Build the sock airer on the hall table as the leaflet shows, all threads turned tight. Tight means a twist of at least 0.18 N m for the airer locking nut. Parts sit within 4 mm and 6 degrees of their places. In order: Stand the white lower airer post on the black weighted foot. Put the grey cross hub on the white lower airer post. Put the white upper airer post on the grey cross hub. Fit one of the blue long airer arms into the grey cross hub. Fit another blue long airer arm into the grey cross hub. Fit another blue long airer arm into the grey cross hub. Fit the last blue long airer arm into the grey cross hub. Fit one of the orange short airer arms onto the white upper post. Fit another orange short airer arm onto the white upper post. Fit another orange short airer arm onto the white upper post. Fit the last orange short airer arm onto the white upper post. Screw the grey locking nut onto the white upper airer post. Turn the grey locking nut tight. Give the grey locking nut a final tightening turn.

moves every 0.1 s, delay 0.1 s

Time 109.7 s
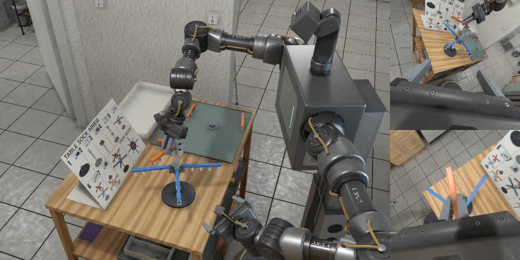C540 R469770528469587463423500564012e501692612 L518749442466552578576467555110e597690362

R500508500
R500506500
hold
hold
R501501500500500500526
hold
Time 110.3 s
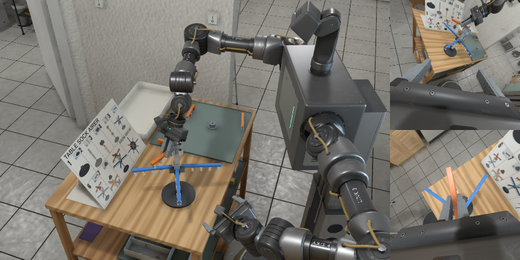C540 R469773528468587463423500564012e501694612 L518749442466552578576467555110e597690362

hold
hold
hold
hold
hold
hold
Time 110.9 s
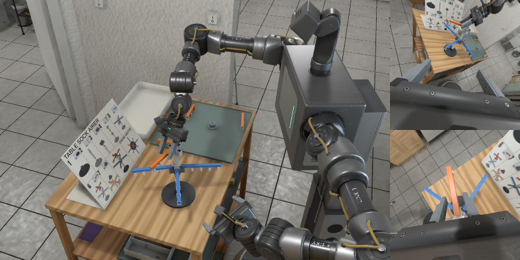C540 R470774528469587463423500564038e501695612 L518749442466552578576467555110e597690362

R501494502
R503486505
R503472510
R502461515
R498455523500502500500
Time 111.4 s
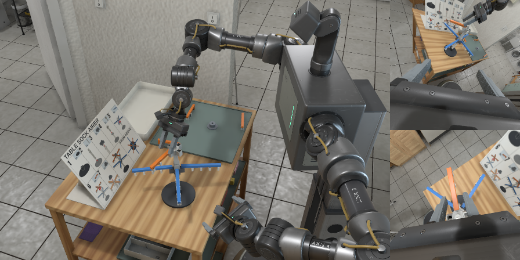C540 R470766530468587463423500564038e502691614 L518749442466552578576466555110e597690362

R495460531500504500500
R492482542499511500500
R492507550499516501500e515503533
R493527552499519501500e514513531
R495534550499519501500e514520530
